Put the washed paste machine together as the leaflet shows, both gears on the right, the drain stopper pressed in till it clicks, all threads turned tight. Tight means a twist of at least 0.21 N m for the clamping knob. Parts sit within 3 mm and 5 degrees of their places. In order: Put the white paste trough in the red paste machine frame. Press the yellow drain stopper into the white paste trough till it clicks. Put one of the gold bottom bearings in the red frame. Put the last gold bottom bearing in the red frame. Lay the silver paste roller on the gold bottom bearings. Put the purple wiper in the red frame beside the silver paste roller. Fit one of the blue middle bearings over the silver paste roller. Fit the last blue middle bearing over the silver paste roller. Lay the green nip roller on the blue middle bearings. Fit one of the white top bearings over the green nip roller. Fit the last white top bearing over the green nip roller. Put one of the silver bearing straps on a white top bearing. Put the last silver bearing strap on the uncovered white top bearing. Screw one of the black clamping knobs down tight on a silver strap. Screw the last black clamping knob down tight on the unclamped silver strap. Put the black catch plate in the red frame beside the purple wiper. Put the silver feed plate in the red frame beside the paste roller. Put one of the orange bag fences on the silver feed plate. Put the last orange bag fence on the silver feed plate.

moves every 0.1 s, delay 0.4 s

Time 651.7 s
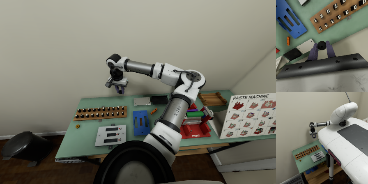C547 R473618359500600500402500522026e552562319

hold
hold
B500499500
B499496500
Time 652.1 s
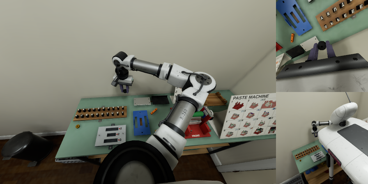C547 R479616358500600500402500520026e558561314

B497492500
B496487500
B495482500
B494477500
B492473500
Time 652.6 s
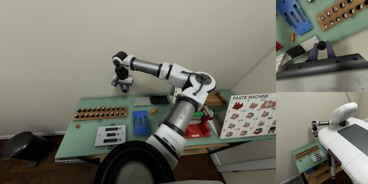C547 R479616358500600500402500520026e557561314

B491470500
B490467500
B490464500
B489461500
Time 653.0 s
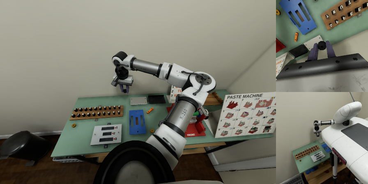C547 R479616358500600500402500520026e556561314

B488458500
B487456500
B487455500
B487455500
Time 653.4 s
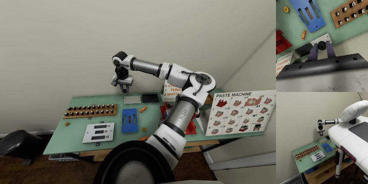C547 R479616358500600500402500520026e556561315

B487455500
B487454501
B487455501
B487456500
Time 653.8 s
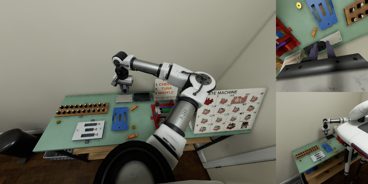C547 R479616358500600500402500520026e555561315

B487457500
B488459500
B489462500
B490465500
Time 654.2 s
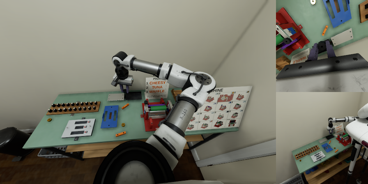C547 R479616358500600500402500520026e555561315

B491468500
B492471500
B493475500
B494479500
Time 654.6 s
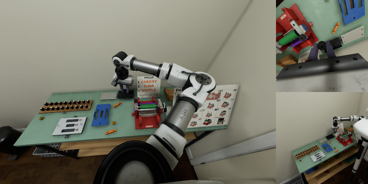C547 R479616358500600500402500520026e555561315

B495483500
B496488500
B498493500
hold
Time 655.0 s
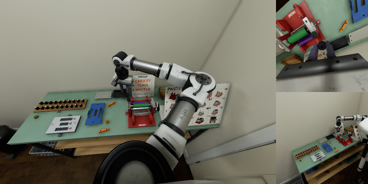C547 R479616358500600500402500520026e556561314

hold
hold
hold
R502500500
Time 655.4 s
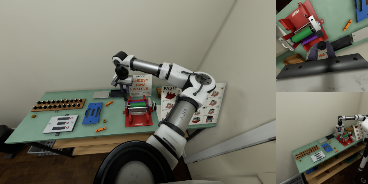C547 R479616358500600500402500520026e557561314

R510502499
R521505498
R535507497
R546509497
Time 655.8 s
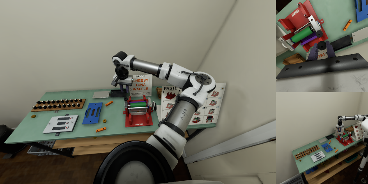C547 R479616358500600500402500520026e557561314

R553511496
R554511496
R550510496499499500500
R544509496
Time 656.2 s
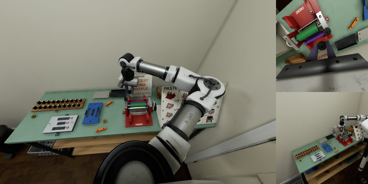C547 R490618357500600500402500520026e563562309

R535508497
R527506498
R517507499
R508508500
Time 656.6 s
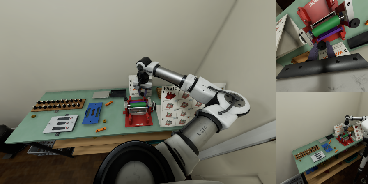C547 R511622355499600499402499519026e575566295

R502506500
hold
hold
R500500500
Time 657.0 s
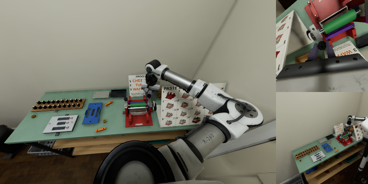C547 R521625355499600499402500519026e580568287

hold
R501500502500500499500
R501500503
R501502502
R500504500
R500505500
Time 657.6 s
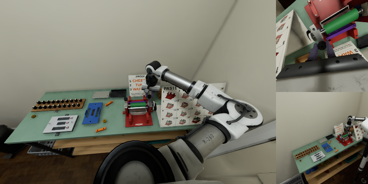C547 R521626354499600499402500519026e580569287

R500504500
R500504500
R500505500
R500505500
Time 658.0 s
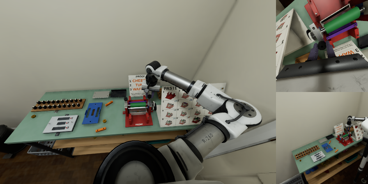C547 R521627355500600499402501519026e580569287

R500505500
hold
hold
R500502500499501500500
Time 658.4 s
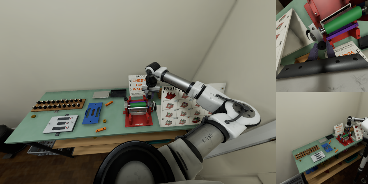C547 R521629355500600499402500519026e580570287

R500501500499505500500
R500501500500523500500
R500501500500542500500
R500501500500553500500
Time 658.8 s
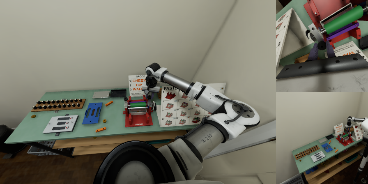C547 R522630355500600499402500519026e580570288

R500501500501556501500
R499501501501556501500
R500501501501556501500e500499499
R500501501501555501500
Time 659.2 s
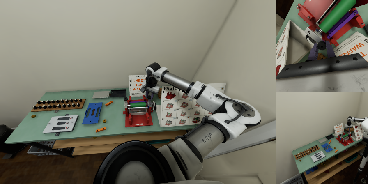C547 R522630355500600498417501556026e580570287

R500501501501555500500
R500501501501556500500
R500501501501556501500
R500501501501556501500
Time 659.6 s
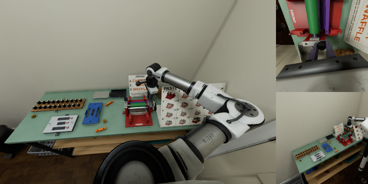C547 R522630355499600500482500598026e580568287

R500501501501555500500
R500501501501555500500
R500501501501556500500
R500501501501556500500
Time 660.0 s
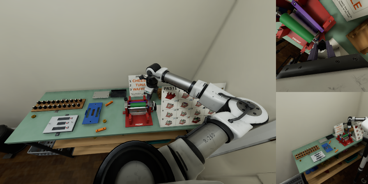C547 R522630355499600501558500582026e580566286

R500501501501556500500e499494500
R500501501501555500490
R500501500501555500500
R500501500502556500500
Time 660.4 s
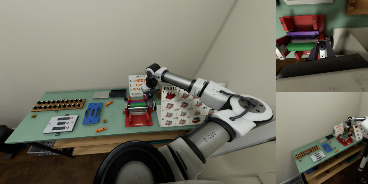C547 R522630356500600502599499516025e579562286

R500501500501552500500
R500500501501533500500
R500500501501513500500
hold
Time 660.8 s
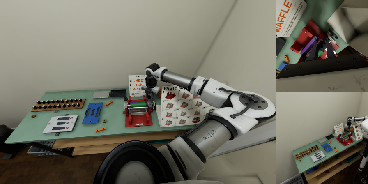C547 R522630355502600501581499441025e578559287

hold
hold
hold
R500500501500499500510
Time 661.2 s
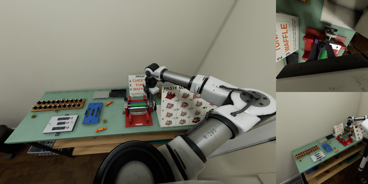C547 R522630355502600501552500414025e577556287

R500500501500495500500
R500500501500475500500
R500500501500454500500
R500500501500442500500e504513498
R500501500500440499500
R500501500500440499500
R499500500499440500500
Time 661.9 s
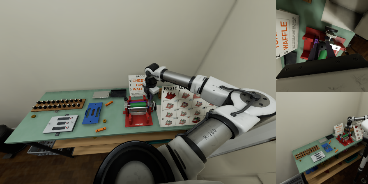C547 R522630356502600501563499422025e578557287

R500500500499440500500
R500500500499440499500
R500500499500441499500
R499500499500441500500
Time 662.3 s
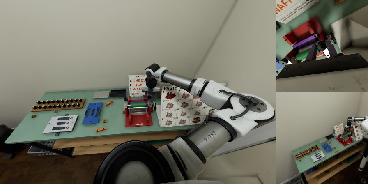C547 R522630356501600503600499495035e579561286

R500500500499440500500
R501500500499440499500e501509501
R500500500500440499500
R500500499500440500500
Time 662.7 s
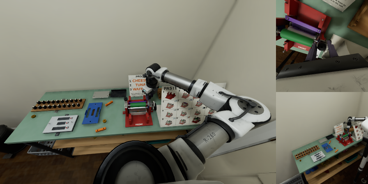C547 R522630356500600502570499572035e580564286

R500500500499440500500
R500500500499440499500
R500500500500440499500
R500500500500440499500
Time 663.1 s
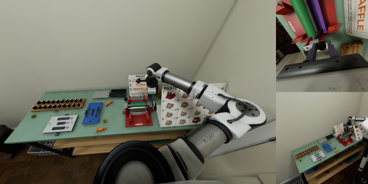C547 R522630355499600500492500600035e580567286

R500500500499441500500
R500500500499440499500
R501500500499440499500
R501500500500444499500
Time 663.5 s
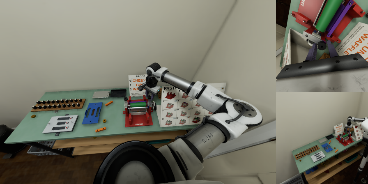C547 R522630355500600499419500559035e580569287

R500500500500464500500
hold
hold
R500500500500500500500
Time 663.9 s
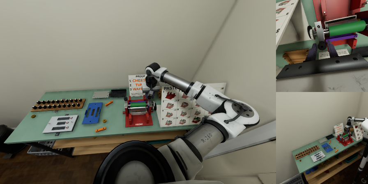C547 R522630355501600499402501478035e579570288

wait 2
R500500500500501500482
R500500500500502500500e499504502
R500500500500502500500
R500500500500505500500
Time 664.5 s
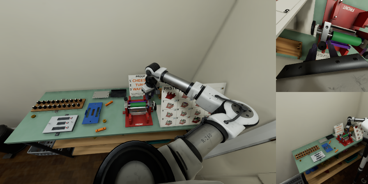C547 R522630355501600499414501448035e580571288

R501500500500523500500
R501500500500542500500
R501500500500553500500
R500500500501555501500
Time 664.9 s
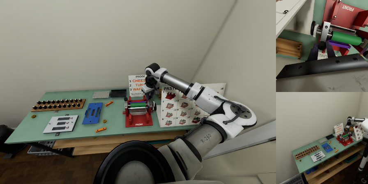C547 R522630355501600499413501450026e580572288

R500500500501555501500
R500500500501555501500
R500500500500555500500
R500500500500555500500
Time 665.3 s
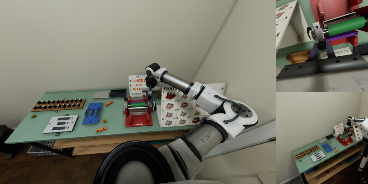C547 R522630355501600498400501507026e580571288

R500500500501554501500
R500500501501554501500
R500500501501555501500
R500500501501555500500e500497499
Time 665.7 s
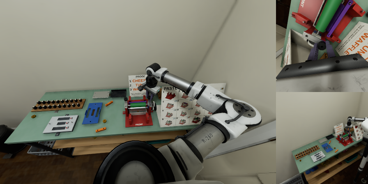C547 R522630355500600499434501575026e580569287

R500500501501555500500
R500500501501554500500
R500500501501554500500
R500500501501555500500
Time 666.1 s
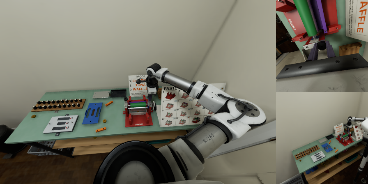C547 R522630355498600500506500600026e580567286

R500500501501555500500
R501500501501555500500
R501500501501555500500
R501500501501555500500
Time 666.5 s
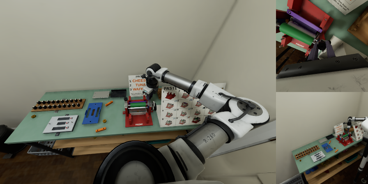C547 R522630355499600501574500567026e580565286

R501500501501554500500e499495500
R501500501501554500500
R501500501501555500500
R501500501501552500500
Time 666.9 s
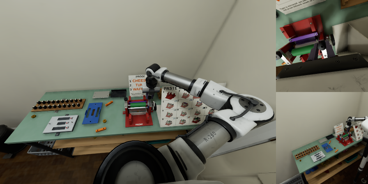C547 R522630355501600502600500495025e579562286

R501499501501533500500
R501499501501513500500
hold
hold
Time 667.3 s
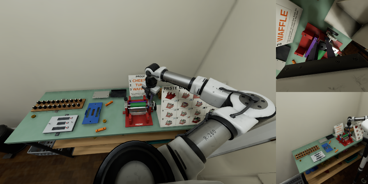C547 R522630355502600500568499426025e578559287

R501499501501499500510
R501499501501494500500
R501499501501475500500
R500500500501454500500
R500501500500442499500
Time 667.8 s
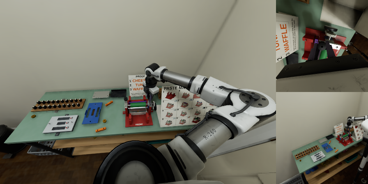C547 R522630355502600500552499414025e578557287

R500501500500440499500
R499500500500440500500
R499500500500440500500
R500500500499440499500e502512501
